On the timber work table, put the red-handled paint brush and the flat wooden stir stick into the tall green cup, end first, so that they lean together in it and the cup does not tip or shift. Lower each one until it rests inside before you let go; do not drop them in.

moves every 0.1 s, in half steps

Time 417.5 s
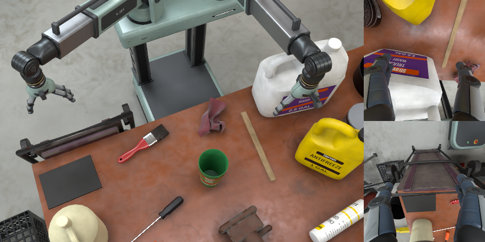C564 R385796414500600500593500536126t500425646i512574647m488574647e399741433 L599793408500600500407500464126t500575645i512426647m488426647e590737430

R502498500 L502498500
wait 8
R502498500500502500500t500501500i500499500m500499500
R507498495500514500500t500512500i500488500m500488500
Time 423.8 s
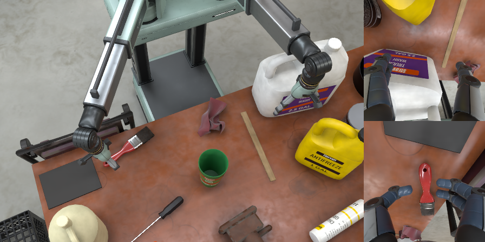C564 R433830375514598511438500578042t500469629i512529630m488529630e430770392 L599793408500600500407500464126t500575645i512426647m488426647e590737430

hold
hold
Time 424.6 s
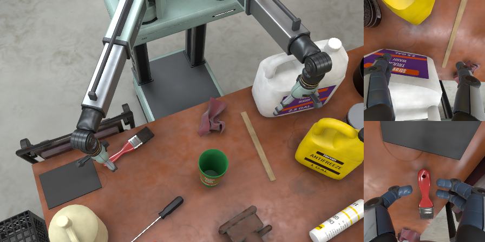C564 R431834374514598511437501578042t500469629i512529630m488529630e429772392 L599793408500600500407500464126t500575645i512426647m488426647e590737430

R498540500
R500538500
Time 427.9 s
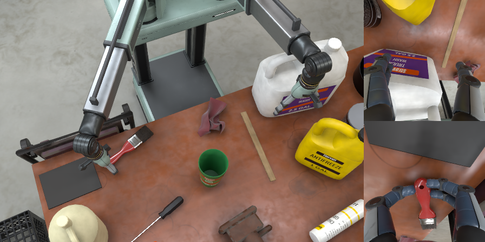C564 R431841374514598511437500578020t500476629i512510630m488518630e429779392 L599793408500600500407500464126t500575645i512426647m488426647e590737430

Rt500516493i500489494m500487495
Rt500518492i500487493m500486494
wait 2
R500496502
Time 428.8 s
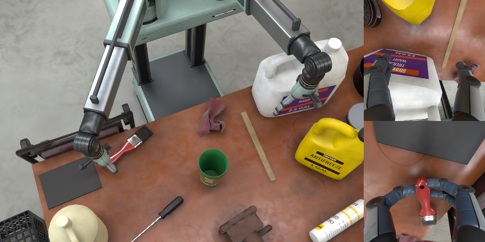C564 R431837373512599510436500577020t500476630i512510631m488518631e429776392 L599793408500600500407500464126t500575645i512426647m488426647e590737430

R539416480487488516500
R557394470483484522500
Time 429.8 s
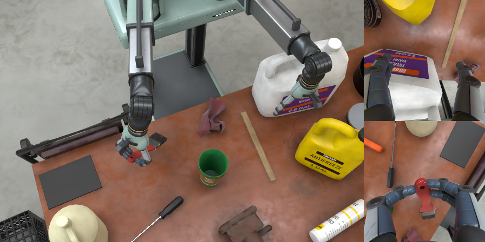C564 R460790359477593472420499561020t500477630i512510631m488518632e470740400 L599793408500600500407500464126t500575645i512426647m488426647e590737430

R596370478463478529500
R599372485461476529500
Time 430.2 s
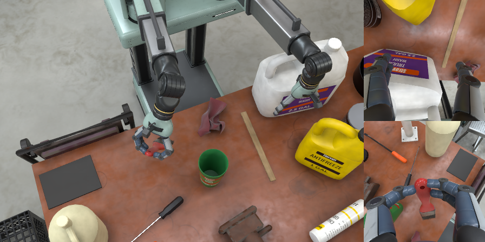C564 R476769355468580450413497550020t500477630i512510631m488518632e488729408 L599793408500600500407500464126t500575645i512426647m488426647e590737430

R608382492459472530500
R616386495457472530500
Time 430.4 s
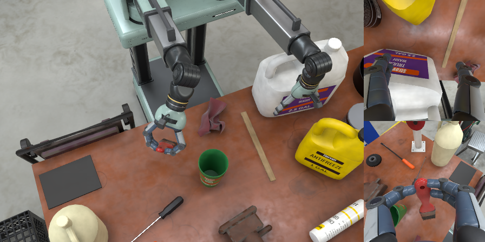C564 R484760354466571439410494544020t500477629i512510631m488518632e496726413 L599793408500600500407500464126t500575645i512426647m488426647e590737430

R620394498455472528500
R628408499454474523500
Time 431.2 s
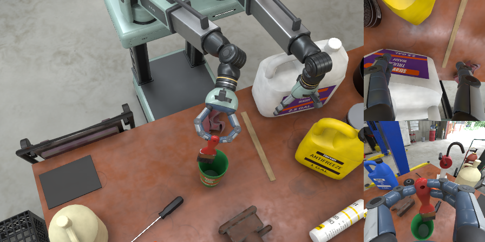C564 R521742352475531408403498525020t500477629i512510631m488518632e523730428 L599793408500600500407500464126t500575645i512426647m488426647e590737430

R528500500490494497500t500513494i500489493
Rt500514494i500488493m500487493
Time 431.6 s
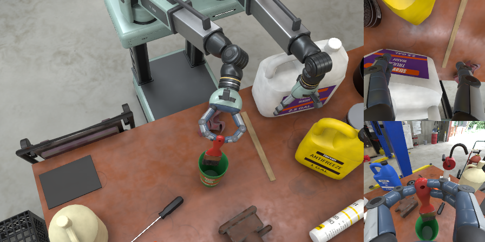C564 R524742352477529407403500523020t500477630i512510631m488518632e524732429 L599793408500600500407500464126t500575645i512426647m488426647e590737430

R500498502498500500500
hold
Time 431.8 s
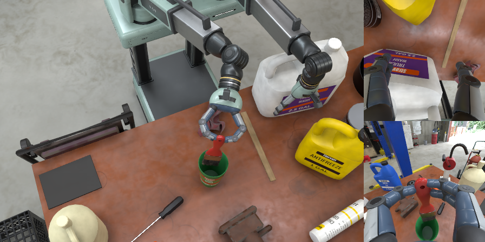C564 R524742352477528407403500523020t500477629i512510631m488518632e525732429 L599793408500600500407500464126t500575645i512426647m488426647e590737430

hold
hold
R500506500505506497500
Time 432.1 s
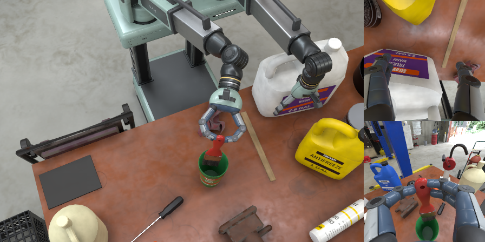C564 R524742352477528407403500524020t500477629i512510631m488518632e524732429 L599793408500600500407500464126t500575645i512426647m488426647e590737430

R500518502509512493500
R500538500512518490500
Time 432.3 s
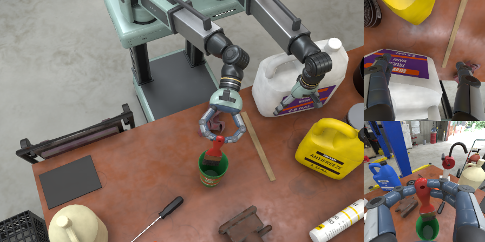C564 R524743352476530408403501526020t500477629i512510631m488518632e525732429 L599793408500600500407500464126t500575645i512426647m488426647e590737430

R498556500514520488500
R497576495514518490500
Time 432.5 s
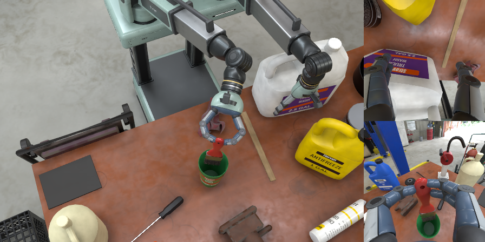C564 R524746353473533410405502530020t500477629i512510631m488518632e527733427 L599793408500600500407500464126t500575645i512426647m488426647e590737430

R497592493511514492500
R497604491509508495500
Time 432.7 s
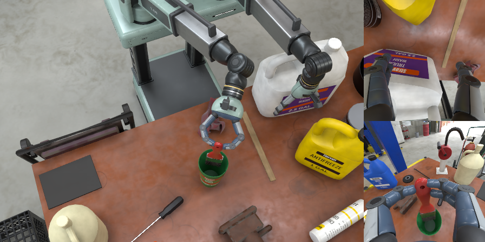C564 R523754352469538413407504535020t500477629i512510631m488518632e529737425 L599793408500600500407500464126t500575645i512426647m488426647e590737430

R496610489509504497500
R496610489
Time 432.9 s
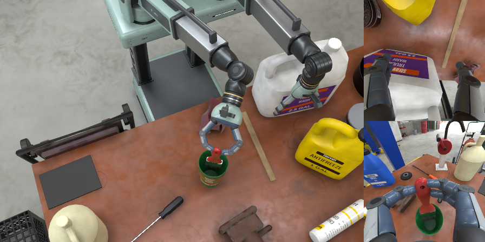C564 R523763351468540414407504537020t500477629i512510631m488518632e529744424 L599793408500600500407500464126t500575645i512426647m488426647e590737430

R496610489506500499500
R496600489507500497500
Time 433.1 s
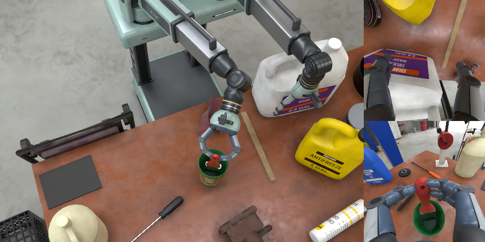C564 R523772350468541415407504537020t500477629i512510631m488518632e529750423 L599793408500600500407500464126t500575645i512426647m488426647e590737430

R496590489507500497500
R498574490506500499500
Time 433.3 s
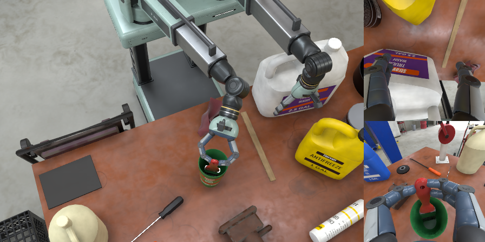C564 R523780349468543416407504537020t500477629i512510631m488518632e529756422 L599793408500600500407500464126t500575645i512426647m488426647e590737430

R497560491506500499500
R497546491506500499500
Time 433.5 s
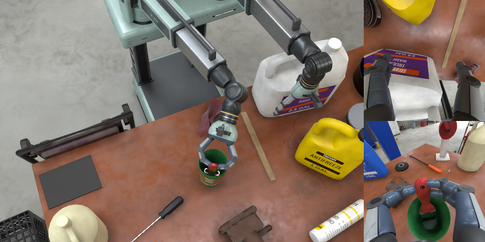C564 R522785348468544416407504537020t500477629i512510631m488518632e529760420 L599793408500600500407500464126t500575645i512426647m488426647e590737430

R497536493
R497528493504500499500
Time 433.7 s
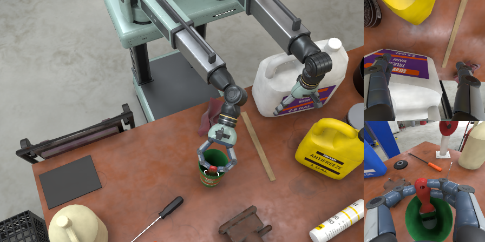C564 R522789348468546417407503537020t500477629i512510631m488518632e528762419 L599793408500600500407500464126t500575645i512426647m488426647e590737430

R499520496
hold
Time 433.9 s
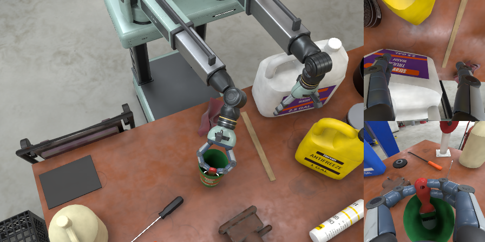C564 R522791347468547417407503538020t500477629i512510631m488518632e528763419 L599793408500600500407500464126t500575645i512426647m488426647e590737430

hold
hold
R500502500t500508497i500492496m500492496
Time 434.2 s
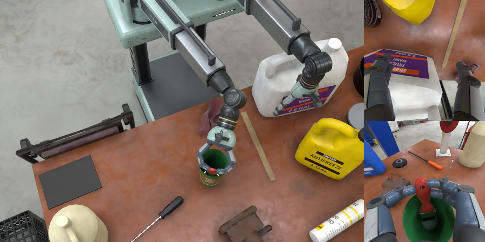C564 R522791347468547417407503538020t500477629i512510631m488518631e528764419 L599793408500600500407500464126t500575645i512426647m488426647e590737430

Rt500500501i500499500m500499500
Rt500498500i500502500m500502500
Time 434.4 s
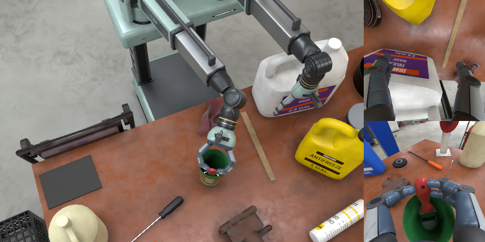C564 R522791347468547418407503538021t500476630i512511631m488518632e528764418 L599793408500600500407500464126t500575645i512426647m488426647e590737430

Rt500496500i500504500m500505500
Rt500491499i500516499m500511500
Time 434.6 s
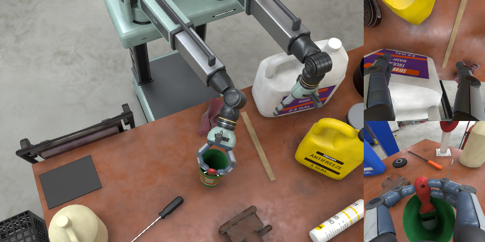C564 R522792347468547418407503538025t500474630i512513632m488519632e528764418 L599793408500600500407500464126t500575645i512426647m488426647e590737430

Rt500485505i500520501m500515502
Rt500491503i500519501
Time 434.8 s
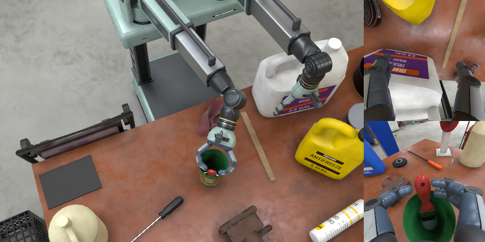C564 R522792347468547418407503538041t500467631i512524632m488527632e528764418 L599793408500600500407500464126t500575645i512426647m488426647e590737430

Rt500498501i500510501m500507501
hold
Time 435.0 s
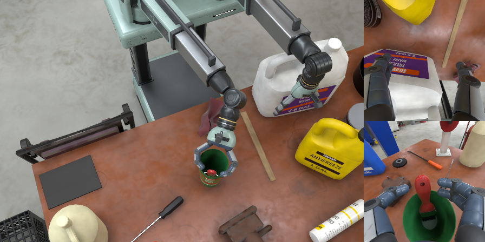C564 R522792347468547418407503538053t500463633i512533632m488533633e528764418 L599793408500600500407500464126t500575645i512426647m488426647e590737430

hold
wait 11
R503488509 L486500500500514500500t500488500i500512500m500512500
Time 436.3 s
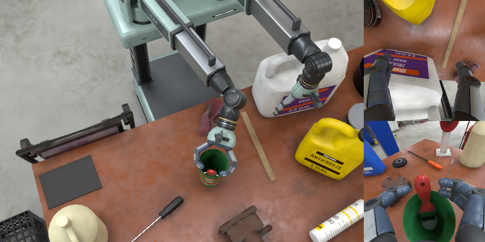C564 R522792347468547418407503538052t500465632i512533633m488534633e528764418 L599793408500600500407500464126t500575645i512426647m488426647e590737430

R505474519 L470500498500528498500
R507454533 L447504492500550498500t500489500i500511500m500511500
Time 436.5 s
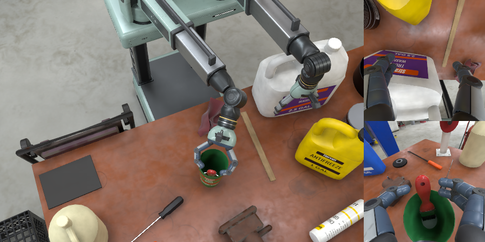C564 R522790348468547418407503538052t500465632i512533633m488534633e528763419 L597793407500600500405500469113t500566646i512436647m488436647e588737430

R504440543 L431506490500568498500t500493499i500510499m500510499
R487434549498504498500 L415510485500586500500t500494500i500511500m500511500
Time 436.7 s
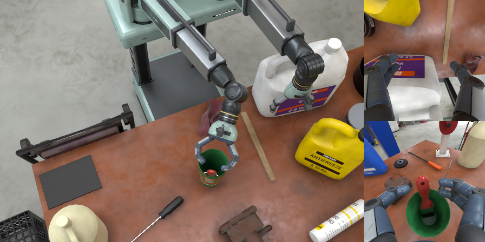C564 R523786351468547418407503537052t500465632i512533633m488534633e529759422 L592793407501600500401501485104t500561646i512440647m488440647e584738430

R463436547499508496500 L407512484498598500500t500494500i500511500m500511500
R428450538499514496500 L406516480498606502500t500494500i500512499m500512499
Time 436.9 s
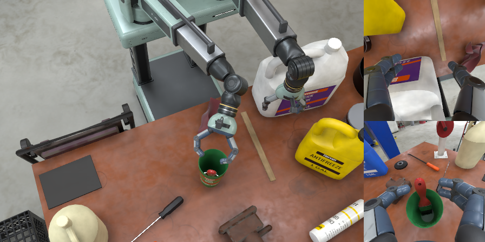C564 R521781355468547418408504539052t500465632i512533633m488534633e527755426 L585794405501600500401501511093t500558646i512448647m488448647e578739429

R395464527501518496500 L408518480498608502500t500493499i500512495m500512495
R368484517502522498500 L414522479498608502500t500492500i500512491m500512491
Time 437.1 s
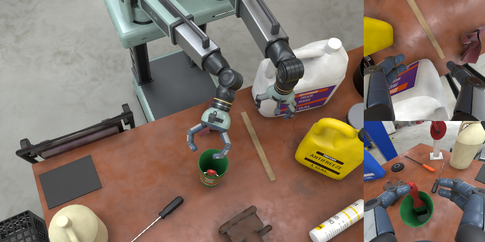C564 R514778358465547419410506543052t500465632i512533633m488534633e522752428 L578796404500600499408501540081t500554646i512456645m488456645e572740428

R353496508502526500500 L422524478498608502500t500492500i500513486m500513486
R346506505502526500500 L433526478498608502500t500491497i500511489m500511489
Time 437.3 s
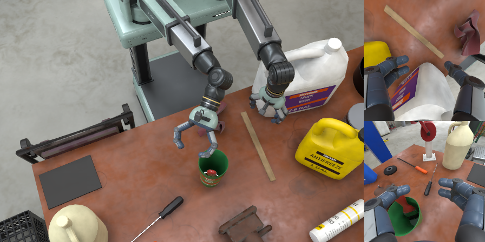C564 R502777359460548422413506548052t500465632i512533633m488534633e515752428 L571798402500600498424501565068t500549646i512464638m488464638e567742427

R344510505502526502500 L442526479498608500500t500491493i500510493m500510493
R343512507502526502500 L454528483498608498500t500491489i500503497m500503497
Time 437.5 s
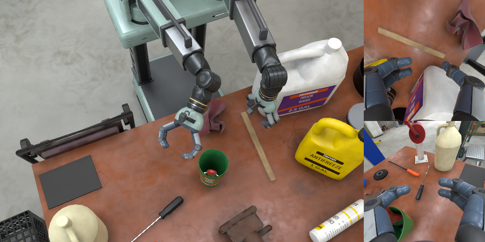C564 R490778359454548425416505555052t500465632i512533633m488534633e507752427 L566800400499600498447501585055t500543643i512471632m488471632e563744426

R343512509501526504500 L464532486501608496500t500488487i500503499m500503499
R351510510499524504500 L473534490501608494500t500489491
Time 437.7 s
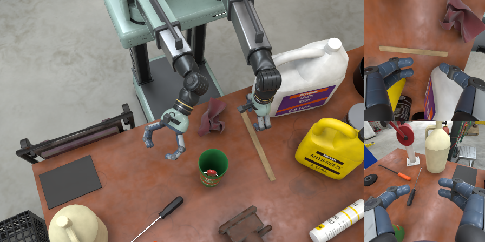C564 R477779360449548429420504560052t500465632i512533633m488534633e500753426 L563803399500600498474502597046t500536635i512472631m488472631e560746425

R363510510499520504500 L482536495503608492500t500492496i500501500m500501500
R389508510500516502500 L491540503503608490500t500501504i500504499m500504499
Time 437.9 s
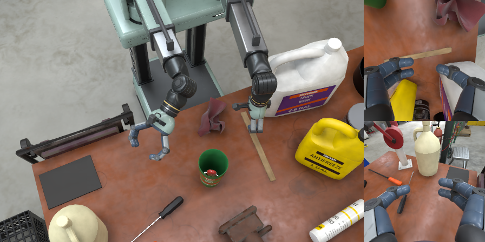C564 R465780360444547432424504565052t500465632i512533633m488534633e492754426 L561806398501600499504501600039t500529630i512473631m488473631e558748424

R416506510500512502500 L501544508507608491500t500506503i500501500m500501500
R448502506 L508548517509608493500t500500498
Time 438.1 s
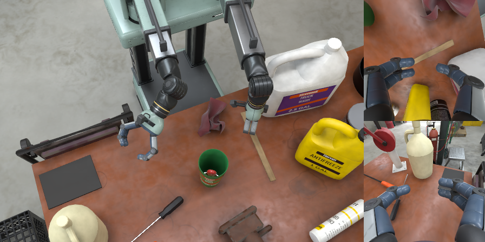C564 R458781361442547434426503568052t500465632i512533633m488534633e487755425 L561809399503600499533499594040t500532634i512475630m488475630e556751424

R473500504 L512554526513608496500
R490498502500502500500 L515560537516606498500
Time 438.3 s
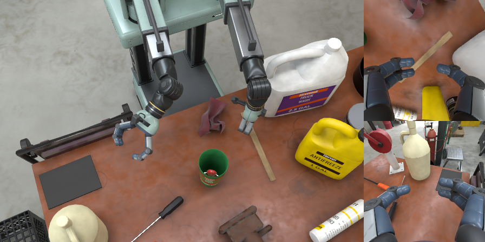C564 R455781361441547435427503569052t500465632i512533633m488534633e485755425 L562814400505600501559496581039t500531631i512475630m488475630e556755424

R496498501500502500500 L515566547520604503500t500497499i500499500m500499500
L512570554521596509500
